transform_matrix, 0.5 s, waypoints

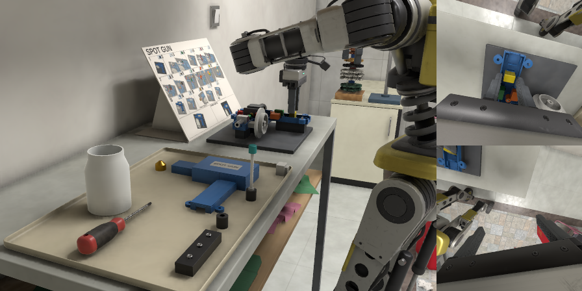R 330 -309 221, 0 0 -100, 71 -71 0, 110. L 386 -68 85, 0 0 -100, -33 94 0, 31. Base. Camera -328 1050 391, 64 -70 -31, -74 -68 1
right matrix: 0.709 0.705 0.000 0.330 0.705 -0.709 -0.001 -0.309 -0.001 0.001 -1.000 0.221; gripper: 0.110
left matrix: -0.944 -0.329 -0.001 0.386 -0.329 0.944 0.002 -0.068 0.001 0.002 -1.000 0.085; gripper: 0.031
base: 0.000 0.000 0.000

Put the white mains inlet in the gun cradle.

right matrix: 0.709 0.705 0.001 0.330 0.705 -0.709 -0.001 -0.309 -0.001 0.001 -1.000 0.221
left matrix: -0.939 -0.329 -0.102 0.352 -0.327 0.944 -0.038 -0.004 0.109 -0.002 -0.994 0.107; gripper: 0.042
